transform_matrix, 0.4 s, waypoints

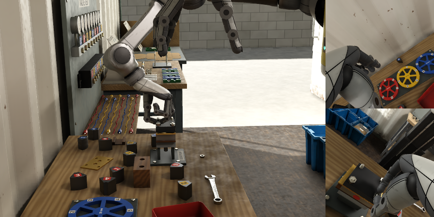R 571 -192 975, 0 0 -100, -100 -1 0, 0, tips 18 39 123, 19 62 123, 7 47 75, -11 45 66. L 499 343 1265, 0 0 -100, -100 0 0, 104, tips 9 10 133, 25 -112 135, 6 -113 135, -11 -113 131. Base. Camera 571 1071 1349, -1 -97 -25, -100 2 -2
right matrix: 0.011 -1.000 0.000 0.571 -1.000 -0.011 0.005 -0.192 -0.005 0.000 -1.000 0.975; gripper: 0.000; thumb: 0.018 0.039 0.123; index: 0.019 0.062 0.123; middle: 0.007 0.047 0.075; ring: -0.011 0.045 0.066
left matrix: 0.002 -1.000 -0.002 0.499 -1.000 -0.002 0.001 0.343 -0.001 0.002 -1.000 1.265; gripper: 0.104; thumb: 0.009 0.010 0.133; index: 0.025 -0.112 0.135; middle: 0.006 -0.113 0.135; ring: -0.011 -0.113 0.131
base: 0.000 0.000 0.000

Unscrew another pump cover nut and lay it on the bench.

right matrix: 0.815 -0.580 0.003 0.570 -0.580 -0.815 0.000 -0.192 0.002 -0.001 -1.000 0.973; thumb: 0.019 0.045 0.121; index: 0.020 0.058 0.122
left matrix: 0.002 -1.000 -0.002 0.499 -1.000 -0.002 0.002 0.343 -0.002 0.002 -1.000 1.265
